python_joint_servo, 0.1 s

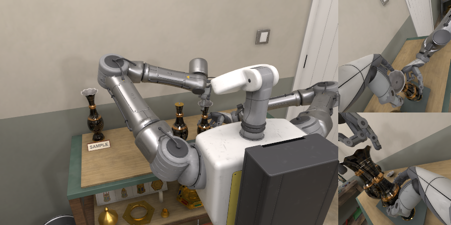R joints 67 73 -80 126 134 -3 23, 532 -72 902, -31 87 -38, 94 34 0, 61, tips 12 10 134, 26 86 135, 7 89 135, -11 47 60. L joints 111 47 -85 127 74 -62 78, 527 -68 1041, -1 0 -100, -82 57 1, 53, tips 11 -3 134, 16 -99 135, 7 -47 80, -11 -43 71. Torso joints 605. Base. Camera -467 382 1593, 85 -23 -48, -28 -96 -3
right.servo_j([1.171, 1.269, -1.390, 2.196, 2.331, -0.050, 0.394])
right.gripper.move(0.061)
right.move_thumb(0.012, 0.010, 0.134)
right.move_index(0.026, 0.086, 0.135)
right.move_middle(0.007, 0.089, 0.135)
right.move_ring(-0.011, 0.047, 0.060)
left.servo_j([1.934, 0.814, -1.486, 2.210, 1.288, -1.073, 1.368])
left.gripper.move(0.053)
left.move_thumb(0.011, -0.003, 0.134)
left.move_index(0.016, -0.099, 0.135)
left.move_middle(0.007, -0.047, 0.080)
left.move_ring(-0.011, -0.043, 0.071)
torso.move(0.605)
base.move(0.000, 0.000, 0.000)

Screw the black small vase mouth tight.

right.servo_j([1.169, 1.265, -1.396, 2.193, 2.329, -0.048, 0.391])
right.gripper.move(0.047)
right.move_thumb(0.019, 0.034, 0.131)
right.move_index(0.024, 0.073, 0.134)
right.move_middle(0.007, 0.077, 0.132)
left.servo_j([2.023, 0.705, -1.526, 2.193, 1.310, -1.342, 1.858])
left.gripper.move(0.049)
left.move_thumb(0.011, -0.007, 0.134)
left.move_index(0.016, -0.093, 0.135)
left.move_ring(-0.011, -0.044, 0.071)
